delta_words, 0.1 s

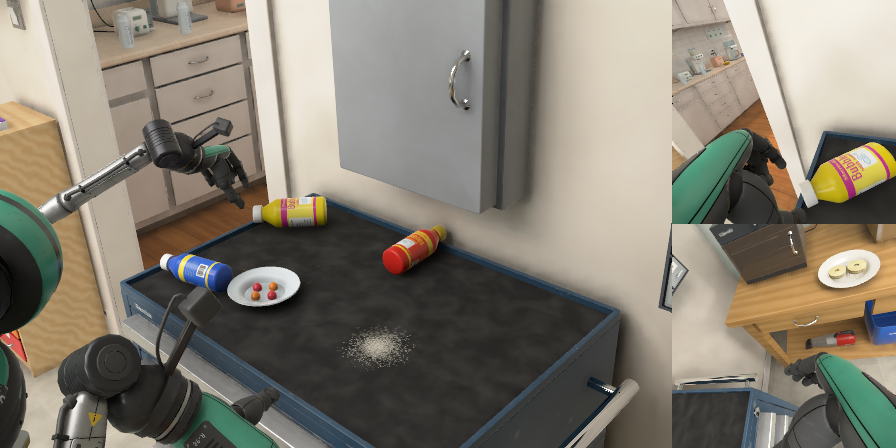R -70 532 565, 47 57 67, 55 41 -73, 96, tips 15 -12 123, 21 106 124, 4 106 125, -13 107 122, -28 104 102. L -217 582 1286, 41 90 13, -6 16 -98, 32, tips 15 -15 124, 15 -79 125, 6 -44 75, -10 -40 66, -22 -39 60. Camera 663, -3 46 89, 100 7 0

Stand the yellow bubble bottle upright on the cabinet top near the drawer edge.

R up 1 L right 5 down 6 away 2 tipaway 1 ccw 1 close 1t500500500i500500500m500500501r500500500l500500500
